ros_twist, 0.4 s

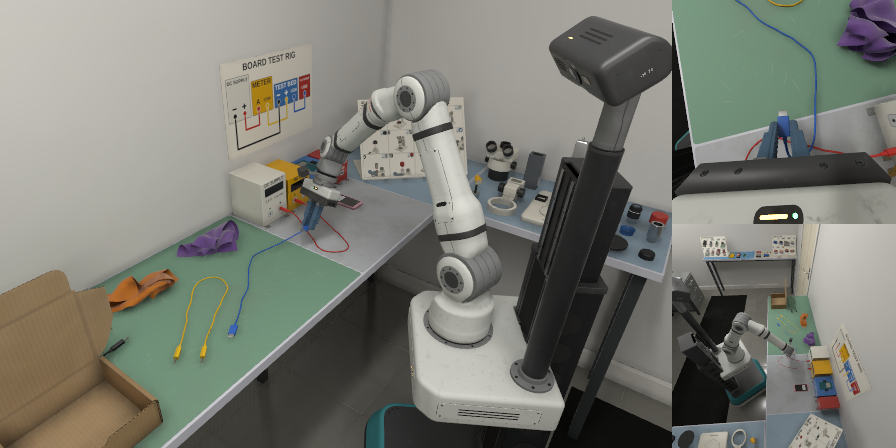R 460 -285 81, 29 34 -89, 75 -66 0, 16. Base. Camera 299 905 800, 6 -86 -51, -100 -8 2

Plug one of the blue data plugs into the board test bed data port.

twist: {linear: {x: -0.069, y: -0.277, z: 0.001}, angular: {x: 0.01, y: -0.01, z: -1.10}}
gripper: {position: 0.000}
cmd_vel: {linear: {x: 0.000, y: 0.000}, angular: {z: 0.000}}
